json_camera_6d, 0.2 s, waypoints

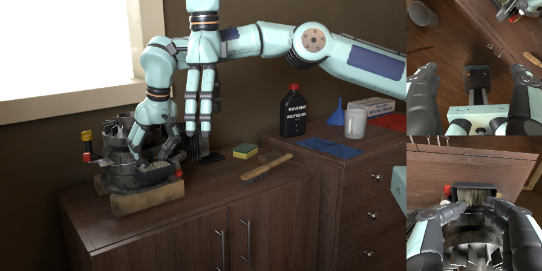R -138 57 985, -13 88 46, -85 14 -51, 35, tips 0 -28 176, 15 30 178, -15 29 178. L 11 -45 776, 5 95 30, 23 -31 93, 152, tips 0 92 177, 15 -91 178, -15 -91 178. Camera 513, -5 -95 -30
{"right": {"position": [-0.138, 0.057, 0.985], "rotation": [0.516, 0.459, -0.723, -0.846, 0.142, -0.514], "gripper": 0.035, "thumb": [0.000, -0.028, 0.176], "index": [0.015, 0.030, 0.178], "middle": [-0.015, 0.029, 0.178]}, "left": {"position": [0.011, -0.045, 0.776], "rotation": [-0.973, -0.026, 0.228, 0.225, -0.305, 0.925], "gripper": 0.152, "thumb": [0.000, 0.092, 0.177], "index": [0.015, -0.091, 0.178], "middle": [-0.015, -0.091, 0.178]}}

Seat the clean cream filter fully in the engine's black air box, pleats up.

{"right": {"position": [-0.137, 0.066, 0.987], "rotation": [0.517, 0.455, -0.725, -0.847, 0.148, -0.511], "gripper": 0.040, "thumb": [0.000, -0.033, 0.177], "index": [0.015, 0.031, 0.179], "middle": [-0.015, 0.030, 0.178]}, "left": {"position": [0.010, -0.045, 0.776], "rotation": [-0.973, -0.026, 0.228, 0.225, -0.305, 0.925], "gripper": 0.152, "thumb": [0.000, 0.092, 0.177], "index": [0.015, -0.091, 0.178], "middle": [-0.015, -0.091, 0.178]}}
